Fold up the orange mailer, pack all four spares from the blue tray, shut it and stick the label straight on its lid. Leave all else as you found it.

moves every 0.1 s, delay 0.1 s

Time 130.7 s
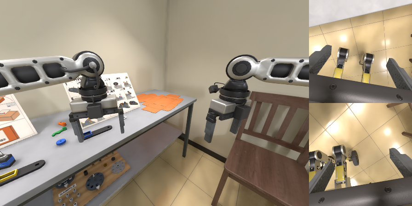C521 R554559321500600500593500536110e611509277 L456557319500600500593500536110e408514267 E479521

hold
R500499500 L500498500
R500495500e500494500 L500494500e500494500
R500489500e500488500 L500489500e500488500
R500483500e500483500 L500484500e500483500
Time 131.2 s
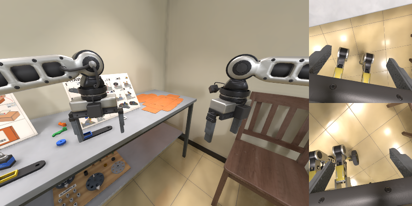C521 R554559321500600500593500536110e611510277 L456557319500600500593500536110e408514267 E479521

R500479500e500480500 L500480500e500481500
R500474500e499477499 L500474500e501477500
R500475500e499477499 L500475500e501478500
R500478500e500479500 L500478500e500479500
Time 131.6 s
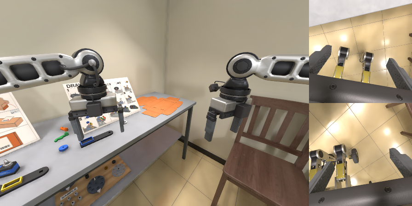C521 R554557321500600500593500536110e611510277 L456555319500600500593500536110e408514267 E479521

R500478500e500479500 L500479500e500479500
R500480500e500479500 L500480500e500479500
R500480500e500479500 L500480500e500479500
R500479500e500479500 L500479500e500479500
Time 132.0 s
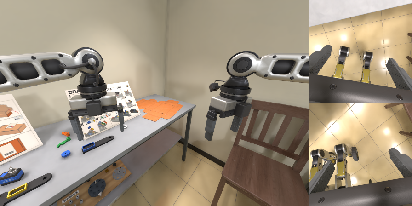C521 R554557321500600500593500536110e611509277 L456555319500600500593500536110e408514267 E479521

R500480500e500480500 L500480500e500480500
R500481500e500481500 L500481500e500481500
R500480500e500481500 L500480500e500480500
R500481500e500480500 L500480500e500480500
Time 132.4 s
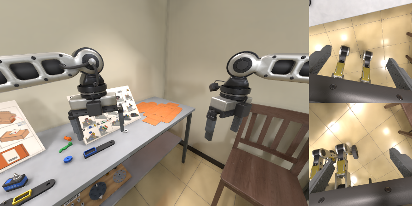C521 R554557321500600500593500536110e611509277 L456555319500600500593500536110e408514267 E479521

R500481500e500480500 L500480500e500480500
R500480500e500480500 L500481500e500480500
R500480500e500480500 L500481500e500480500
R500480500e500480500 L500480500e500480500
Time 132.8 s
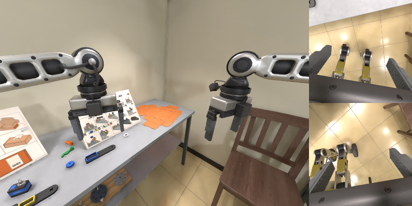C521 R554557321500600500593500536110e611509277 L456555319500600500593500536110e408514267 E479521

R500481500e500481500 L500481500e500481500
R500481500e500481500 L500481500e500481500
R500482500e500481500 L500481500e500481500
R500484500e501482501 L500483500e499482500
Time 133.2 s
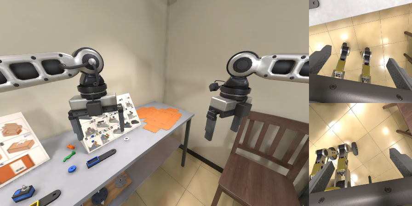C521 R554557321500600500593500536110e611509277 L456555319500600500593500536110e408514267 E479521

R500488500e502485501 L500488500e498485501
R500494500 L500494500e499490500
Le500497500
hold
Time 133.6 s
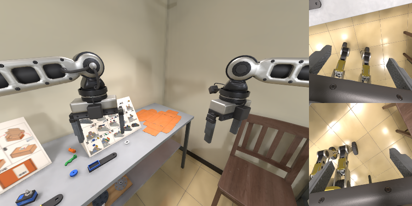C521 R554559321500600500593500536110e611509277 L456557319500600500593500536110e408514267 E479521

hold
hold
R500499500
E504510
E515535
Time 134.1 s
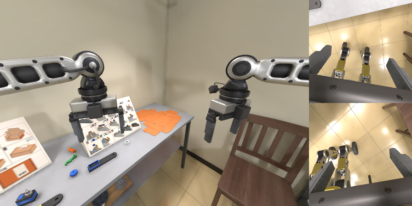C521 R554559321500600500593500536110e611509277 L456557319500600500593500536110e408513267 E479521

E529567
E540593
E543601
E537587
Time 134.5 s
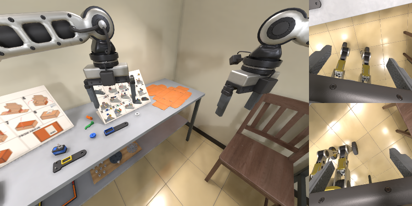C537 R565552315500600500597500525110e616503265 L467550325500600500597500525110e413507278 E486537

E524557
hold
hold
hold
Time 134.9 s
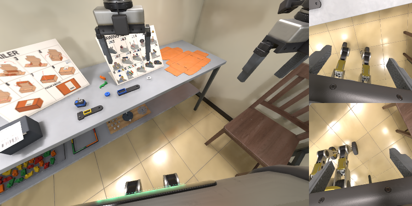C551 R574547311500600500599500515110e619498255 L477545330500600500599500515110e419502290 E492551

hold
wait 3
B500500497
B500500491
B500500483
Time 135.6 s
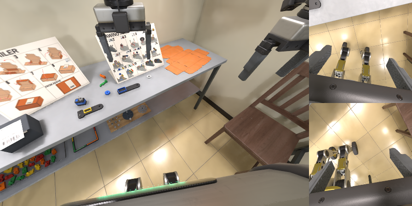C552 R574547310500600500599500515110e619497255 L478545330500600500599500515110e419502290 E492552

B500500476
L501500500 B500500470
R501500500 B500500464
B500500457
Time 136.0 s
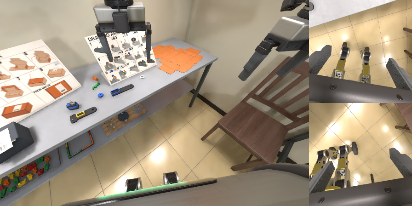C552 R574547310500600500599500515110e619497256 L478545330500600500599500515110e418502289 E492552

R501500499 B500500451
B500500446
L501500500 B500500441
B500500436
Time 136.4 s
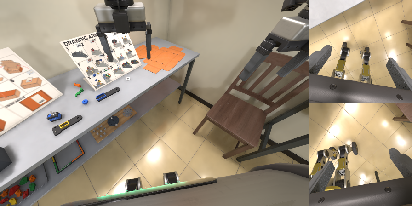C552 R574547310500600500599500514110e619498257 L478545330500600500599500515110e418502288 E492552

B500500431
B500500427
B500500424
B500500421
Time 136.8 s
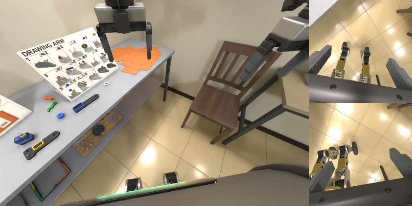C552 R574547310500600500599500514110e619498258 L478545330500600500599500515110e418502288 E492552

B500500418
B500500416
B500500415
B500500415
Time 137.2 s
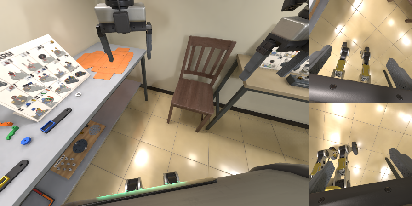C552 R574547310500600500599500515110e619498258 L478545330500600500599500515110e417502288 E492552

B500500414
B500500414
B500500415
B500500417
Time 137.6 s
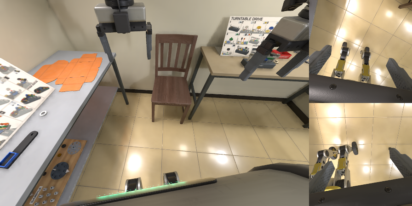C552 R574547310500600500599500515110e619498258 L478545330500600500599500515110e417502288 E492552

L500500500 B500500419
B500500421
B500500424
B500500428
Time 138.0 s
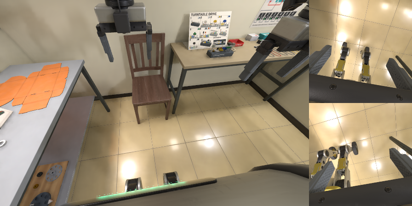C552 R574547310500600500599500515110e619498258 L478545330500600500599500515110e418502288 E492552

B500500432
B500500436
B500500441
B500500447
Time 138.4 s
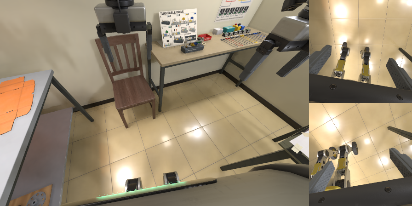C552 R574547310500600500599500515110e619498257 L478545330500600500599500515110e418502288 E492552

L499500500 B500500453
B500500458
B500500464
B500500471
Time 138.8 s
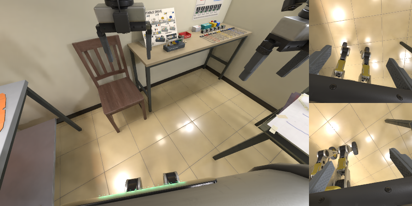C552 R574547310500600500599500515110e619498256 L478545330500600500599500515110e418502289 E492552

B500500478
R499500501 L499500500 B500500485
B500500492
L499500500
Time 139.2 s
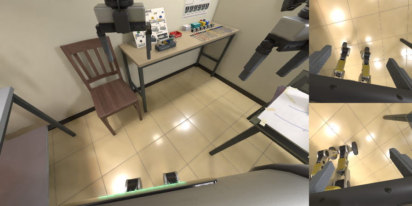C552 R574547310500600500599500515110e619498255 L478545330500600500599500515110e419502290 E492552

hold
hold
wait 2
B505500500
B514500500
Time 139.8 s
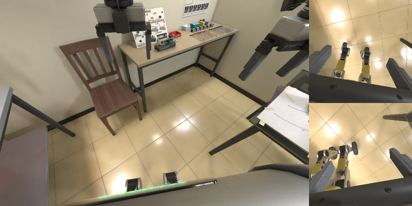C552 R574547310500600500599500515110e619498254 L478545330500600500599500515110e419502290 E492552

B526500500
B537500500
B547500500
B554500500
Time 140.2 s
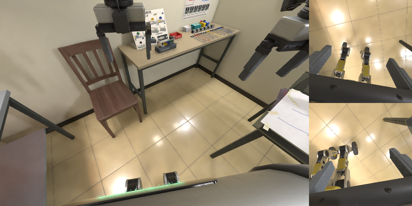C552 R574547310500600500599500515110e619498255 L478545330500600500599500515110e419502290 E492552

B560500500
B565500499
B567500499
B568500500
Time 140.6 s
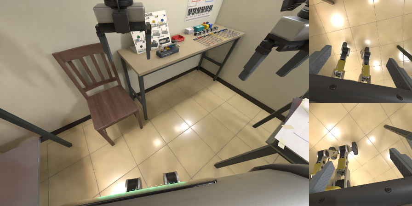C552 R574547310500600500599500515110e619498255 L478545330500600500599500515110e419502290 E492552

B566500500
B562500500
B557500500
B550500500
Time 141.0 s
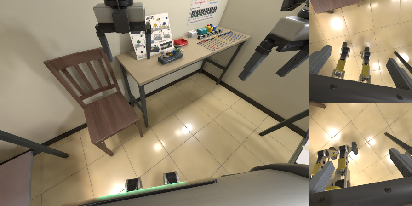C552 R574547310500600500599500515110e619497254 L478545330500600500599500515110e419502290 E492552

B541500500
B531500500
B521500500
B510500500
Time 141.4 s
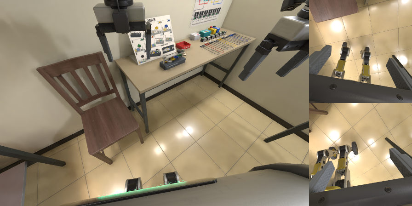C552 R574547310500600500599500515110e619497254 L478545330500600500599500515110e419502290 E492552

B502500502
B500500507
B502500514
B504500522
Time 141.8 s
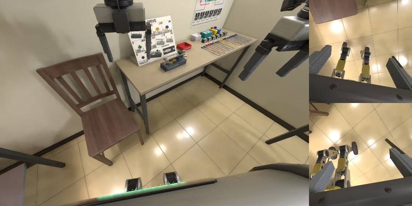C552 R574547310500600500599500515110e619498255 L478545330500600500599500515110e419502290 E492552

B505500528
R499500500 L499500500 B505500534
B506500540
L499500500 B507500546
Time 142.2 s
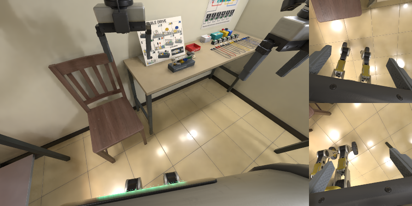C552 R574547310500600500599500515110e619497255 L478545330500600500599500515110e419502290 E492552

B507500552
B508501557
B509501562
R499500501 B510501566
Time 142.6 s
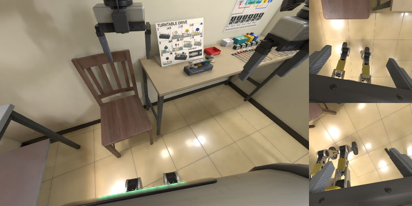C552 R574547310500600500599500515110e619497255 L477545330500600500599500515110e419502290 E492552

B510500570
B510500574
L499500499 B511501578
B511501580
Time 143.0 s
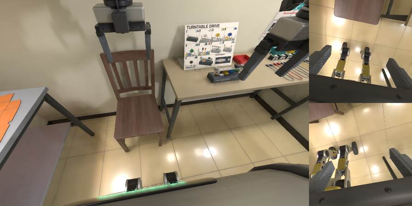C552 R574547311500600500599500515110e619497255 L477545330500600500599500515110e419502290 E492552

B512501582
B512501584
B512501586
B512501586
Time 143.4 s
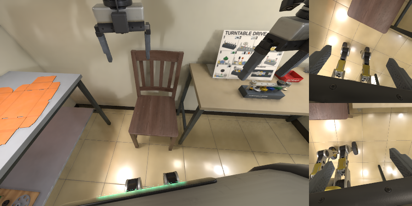C552 R574547311500600500599500515110e619497255 L477545330500600500599500515110e418502290 E492552

B512501586
B513501586
B512501586
B512501584
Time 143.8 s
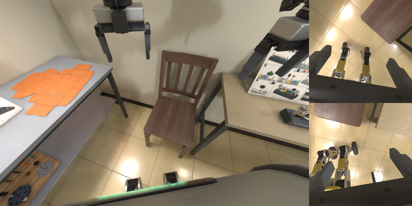C552 R574547311500600500599500515110e619497255 L477545330500600500599500515110e418502290 E492552

L500500500 B512501582
B511501580
B511501577
B510501574
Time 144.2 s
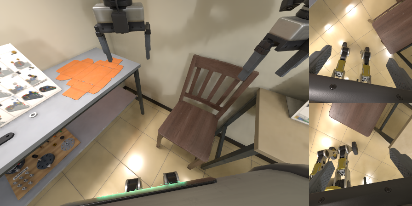C552 R574547311500600500599500515110e619497255 L477545330500600500599500515110e419502290 E492552

B510500570
B509500565
B509500561
B508501556
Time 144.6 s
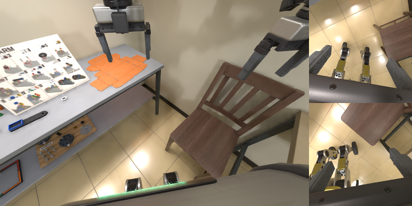C552 R574547311500600500599500515110e619497255 L477545330500600500599500515110e419502290 E492552

B507501551
B506500545
L501500500 B506500539
R501500500 B505500533
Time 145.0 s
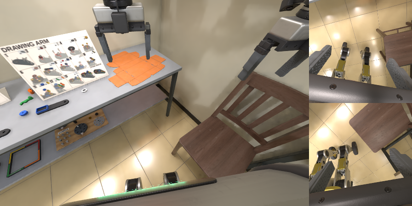C552 R574547311500600500599500514110e619497255 L477545330500600500599500515110e419502290 E492552

L501500500 B504500527
B503500520
R501500499 B502500514
R501500499 L501500500
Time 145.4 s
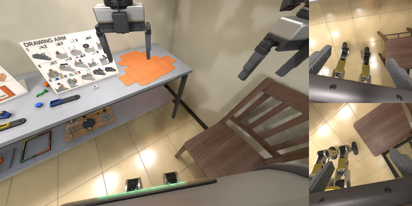C552 R574547311500600500599500515110e619497255 L478545330500600500599500515110e419502290 E492552

hold
hold
hold
hold
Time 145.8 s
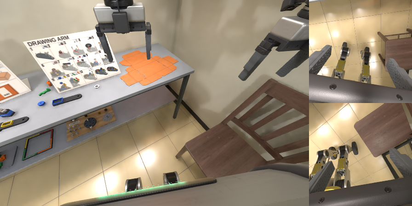C552 R574547310500600500599500514110e619497255 L478545330500600500599500515110e419502290 E492552

hold
L501500499
L503501498499498498500
L506502497498496497500
L508503496497494495500
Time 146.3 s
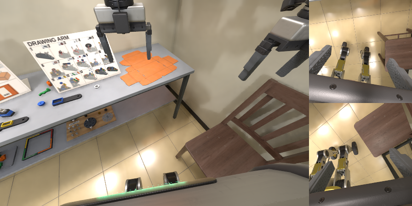C552 R574547310500600500599500515110e619497254 L478545330501600500599499516110e419502290 E492552

L512503493496493494500e499501500
L515504491495491492500e498500499
L518503490494489491500e498502500
L520503488492486490500e498504501
